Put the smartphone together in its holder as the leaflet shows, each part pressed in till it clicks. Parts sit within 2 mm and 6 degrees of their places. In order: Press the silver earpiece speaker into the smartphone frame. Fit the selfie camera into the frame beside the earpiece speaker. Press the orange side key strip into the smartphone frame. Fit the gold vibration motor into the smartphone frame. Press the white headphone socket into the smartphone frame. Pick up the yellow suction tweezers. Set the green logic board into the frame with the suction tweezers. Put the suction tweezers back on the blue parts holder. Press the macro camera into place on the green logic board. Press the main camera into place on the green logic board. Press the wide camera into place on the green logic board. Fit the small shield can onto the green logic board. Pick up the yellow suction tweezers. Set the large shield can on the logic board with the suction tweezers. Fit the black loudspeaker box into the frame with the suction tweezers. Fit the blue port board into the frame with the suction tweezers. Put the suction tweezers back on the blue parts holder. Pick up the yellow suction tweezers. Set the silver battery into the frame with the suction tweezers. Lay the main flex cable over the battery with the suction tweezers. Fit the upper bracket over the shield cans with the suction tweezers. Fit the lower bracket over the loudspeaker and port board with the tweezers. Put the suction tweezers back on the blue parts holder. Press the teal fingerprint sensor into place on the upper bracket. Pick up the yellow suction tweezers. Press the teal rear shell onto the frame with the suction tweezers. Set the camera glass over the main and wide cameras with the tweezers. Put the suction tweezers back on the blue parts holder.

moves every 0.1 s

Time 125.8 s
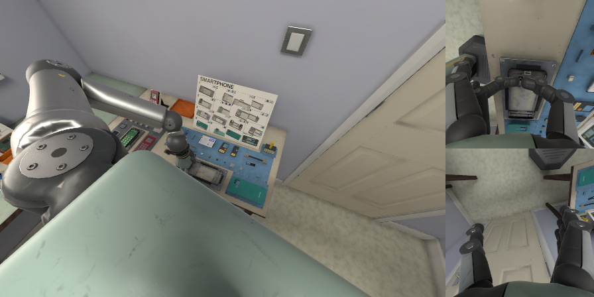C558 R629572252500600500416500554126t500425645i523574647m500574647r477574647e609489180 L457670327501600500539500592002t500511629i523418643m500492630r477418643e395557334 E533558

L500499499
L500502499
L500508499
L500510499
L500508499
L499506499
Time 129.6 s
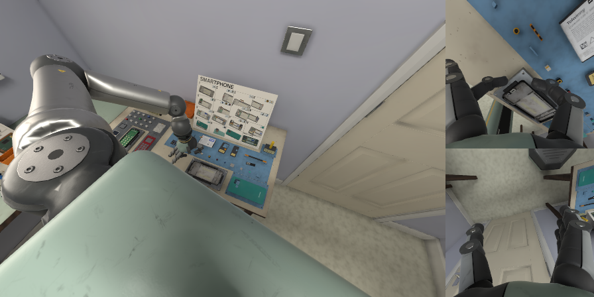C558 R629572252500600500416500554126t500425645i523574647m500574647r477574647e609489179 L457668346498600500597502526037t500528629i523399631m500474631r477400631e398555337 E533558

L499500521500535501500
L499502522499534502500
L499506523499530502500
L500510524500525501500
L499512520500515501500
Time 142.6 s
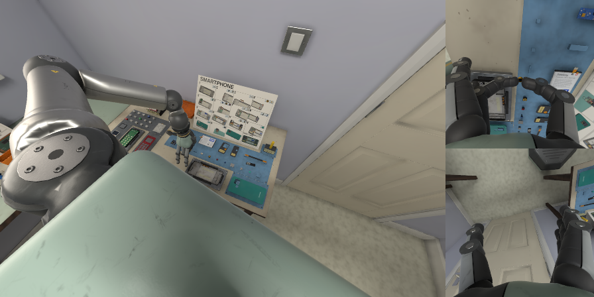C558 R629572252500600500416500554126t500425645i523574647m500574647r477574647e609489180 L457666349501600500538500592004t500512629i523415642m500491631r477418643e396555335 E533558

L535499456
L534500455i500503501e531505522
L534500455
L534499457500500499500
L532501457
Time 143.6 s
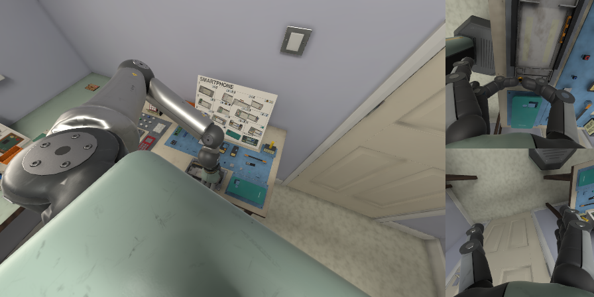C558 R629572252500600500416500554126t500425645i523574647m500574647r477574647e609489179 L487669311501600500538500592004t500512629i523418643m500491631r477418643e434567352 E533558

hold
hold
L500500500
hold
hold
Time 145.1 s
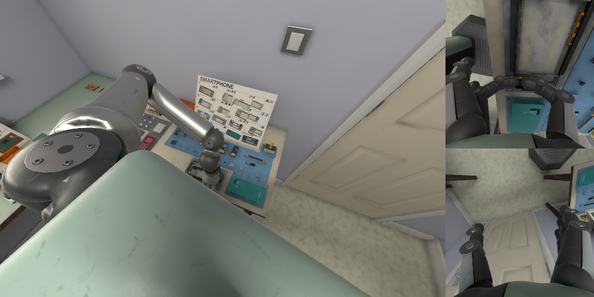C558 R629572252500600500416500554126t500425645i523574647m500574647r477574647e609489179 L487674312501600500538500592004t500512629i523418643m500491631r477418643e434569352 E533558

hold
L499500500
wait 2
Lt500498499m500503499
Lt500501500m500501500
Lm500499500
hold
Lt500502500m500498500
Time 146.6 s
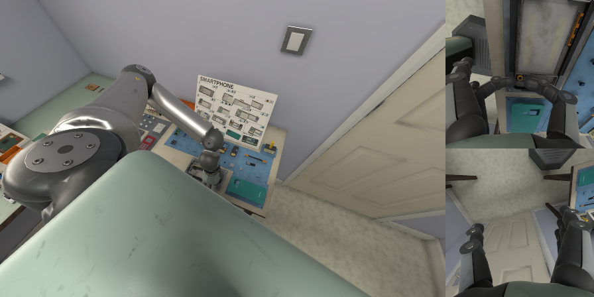C558 R629572252500600500416500554126t500425645i523574647m500574647r477574647e609489179 L487675312501600500538500592013t500516629i523418643m500486631r477418643e434569352 E533558

Lm500499500
hold
Lm500500501
hold
L499497500
L499493500
L498488504500498500500t500501500i500493496m500499500r500493495
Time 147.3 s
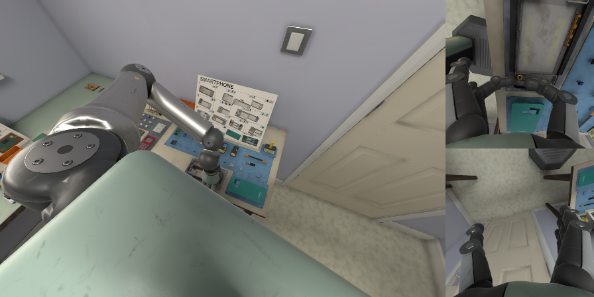C558 R629572252500600500416500554126t500425645i523574647m500574647r477574647e609489179 L487673312501600500538500592013t500516629i523415641m500485631r477414642e434569352 E533558

L494483511500494500500i500489493m500499499r500489492
L491485518499486499500i500488492r500488491
L490490522499477498500i500489492r500490492
L488496524498470498500r500493495
L488499524498466498500i500495496
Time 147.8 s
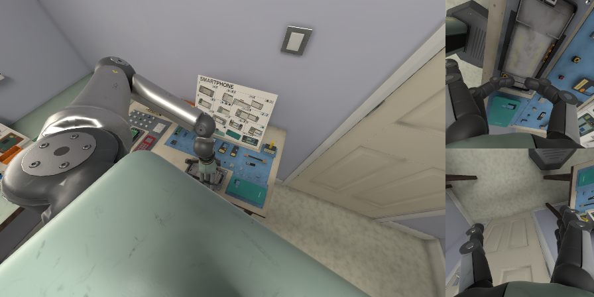C558 R629572252500600500416500554126t500425645i523574647m500574647r477574647e609489179 L483667321503600499506501600015t500517629i523399631m500484631r477400631e420563349 E533558

L488500524498465498500r500497498e474492490
L489500524497465498500
L489499525497464498500
L488499523497465498500
L488499523497465498500
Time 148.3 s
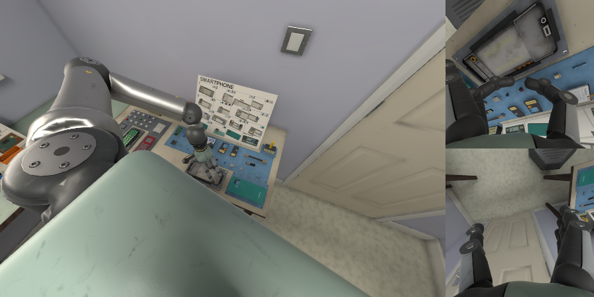C558 R629572252500600500416500554126t500425645i523574647m500574647r477574647e609489179 L477668335508600497443507582015t500517629i523398630m500484631r477397629e407560343 E533558

L488500524496465499500
L488503526496467499500
L488506526496472499500
L488508525497479499500
L491509519499490500500
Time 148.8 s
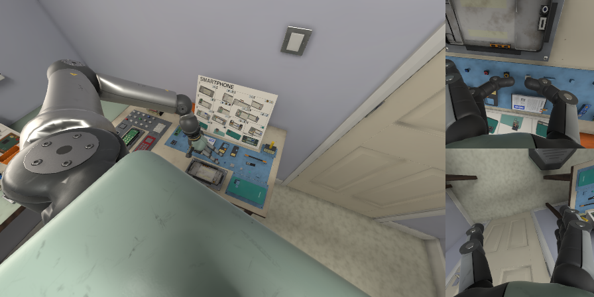C558 R629572252500600500416500554126t500425645i523574647m500574647r477574647e609489179 L471670349512599495408513538015t500517629i523398630m500484631r477397629e401560339 E533558

L494507512500497500500
L497503505
hold
hold
L501505498501502500500e505499504
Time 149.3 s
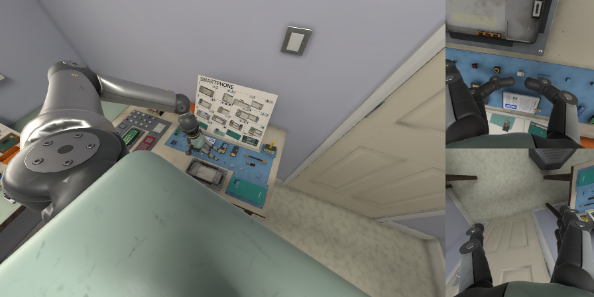C558 R629572252500600500416500554126t500425645i523574647m500574647r477574647e609489179 L469672352512599495407513535015t500517629i523398630m500484631r477397629e401560339 E533558

L502510498501504500500
L502509499
L500506500500501500500
L499504499
L499503498
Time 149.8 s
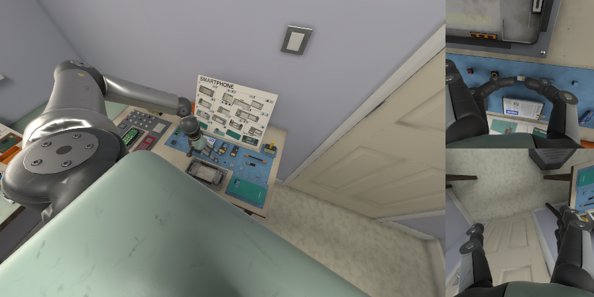C558 R629572252500600500416500554126t500425645i523574647m500574647r477574647e609489179 L470676352512599495409513539015t500517629i523398630m500484631r477397629e403561340 E533558

hold
hold
Lt500498500m500502500
Lt500495500m500505500
hold
Lt500495500m500505500
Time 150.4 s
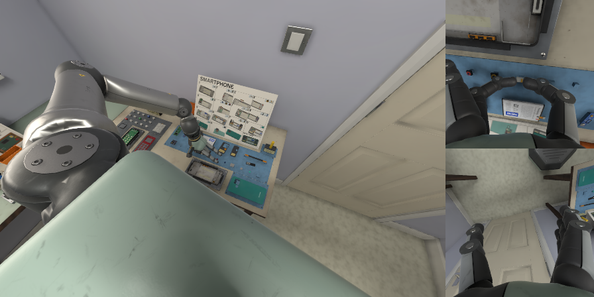C558 R629572252500600500416500554126t500425645i523574647m500574647r477574647e609489179 L470677352512599495409513539007t500513629i523398630m500488631r477397629e404561340 E533558

Lt500496500m500505500
Lt500501499m500502499
Lt500499498i500502501m500505497r500502502
Li500505504m500505496r500506505
Lt500497498i500507505m500506497r500508506
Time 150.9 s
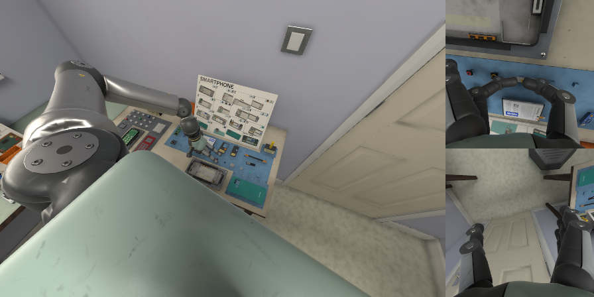C558 R629572252500600500416500554126t500425645i523574647m500574647r477574647e609489179 L470677352512599495409513539006t500513629i523401632m500489630r477401632e404561340 E533558

Li500506505r500507506
Li500506505r500506505
Li500507505r500507505
Li500507504r500504503
L500499500
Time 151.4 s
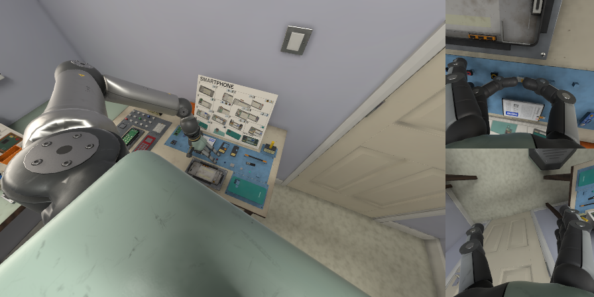C558 R629572252500600500416500554126t500425645i523574647m500574647r477574647e609489179 L470676352512599496409513539006t500513629i523410639m500489631r477410639e404561340 E533558

L500495500i500506503r500501501
L501489498i500506503r500500499
L504482493
L510478488
L520482478
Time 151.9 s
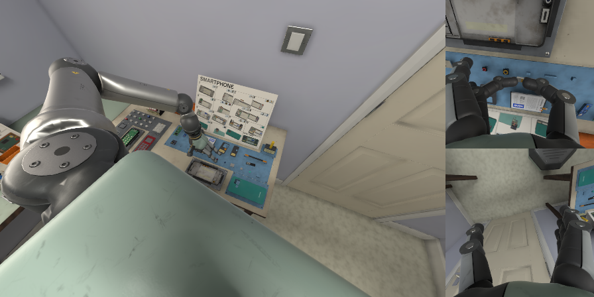C558 R629571252500600500416500554126t500425645i523574647m500574647r477574647e609489179 L473669348512599496409513539006t500513629i523417642m500489631r477413641e402559340 E533558

L529489467
L534494462
L536498460500499500500e534507518
L533502462
L530504465
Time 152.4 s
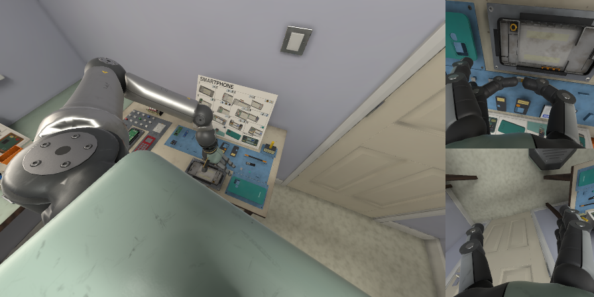C558 R629572252500600500416500554126t500425645i523574647m500574647r477574647e609489179 L489667331512599496408512538006t500513629i523417642m500489631r477414642e417563347 E533558

L522505473
L514505483
L506503491
L502501497
hold
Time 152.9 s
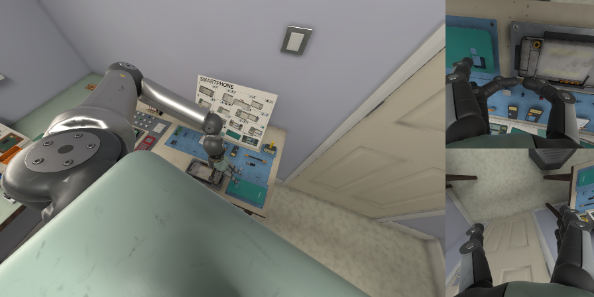C558 R629572252500600500416500554126t500425645i523574647m500574647r477574647e609489179 L497670323512599496408512538006t500513629i523417642m500489631r477414642e426567350 E533558

hold
hold
hold
L499499500
L498499500
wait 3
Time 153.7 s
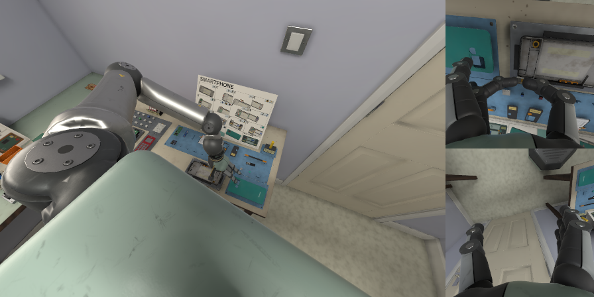C558 R629572252500600500416500554126t500425645i523574647m500574647r477574647e609489179 L496670323512599496408512538006t500513629i523417642m500489631r477414642e426567350 E533558

L500505500
L499511500
L499511499
L499507500
L499504500
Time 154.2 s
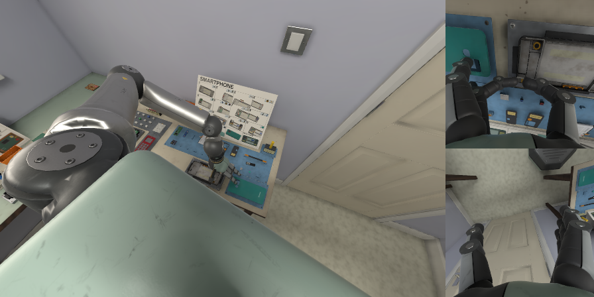C558 R629572252500600500416500554126t500425645i523574647m500574647r477574647e609489179 L496674323512599496408512538006t500513629i523417642m500489631r477414642e426569350 E533558

L499502499
hold
hold
Lt500497499m500504498r500496497
Lt500499499m500502499r500499499
Lt500501500m500499500r500499500
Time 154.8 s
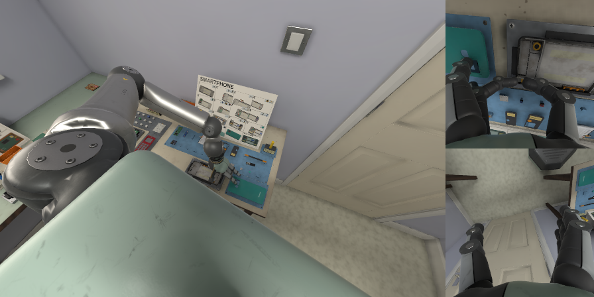C558 R629572252500600500416500554126t500425645i523574647m500574647r477574647e609489179 L496674323512599496408513538006t500513629i523417642m500489631r477415643e426569350 E533558

hold
Lt500502500m500498500
Lt500503500i500496498m500497500r500496497
Lt500502500i500490494r500490493
Lt500501500i500488493r500490493
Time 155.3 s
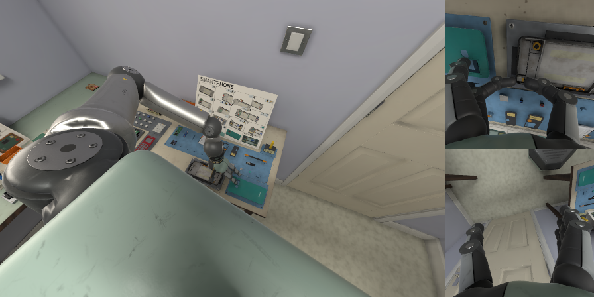C558 R629572252500600500416500554126t500425645i523574647m500574647r477574647e609489179 L496674323512599496408513538011t500516629i523414641m500487631r477411640e426569350 E533558

Li500489493r500490492
Li500491494r500493494
Li500492494r500494494
Li500494495r500495496
hold
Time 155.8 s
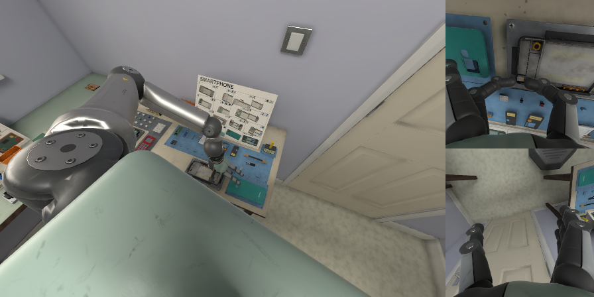C558 R629572252500600500416500554126t500425645i523574647m500574647r477574647e609489179 L496674323512599496408513538012t500516629i523399631m500486631r477398630e426569350 E533558

Li500498498r500498499
L500495499
L500489500t500501500i500499499m500498500
L504481502500502500500t500505500m500495500
L510476505500505500500t500507500m500493500r500499499
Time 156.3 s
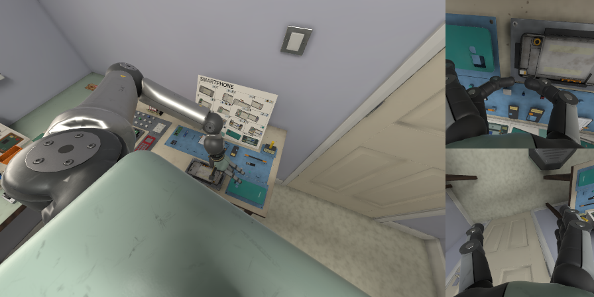C558 R629572252500600500416500554126t500425645i523574647m500574647r477574647e609489179 L497670323512599496409513539015t500517629i523398629m500485631r477398630e426567350 E533558

L518478509501512500500e520484508
L526482513502520501500e530486510
L533486517503528501500e538489509
L537488519503533501500
L539488522504535501500
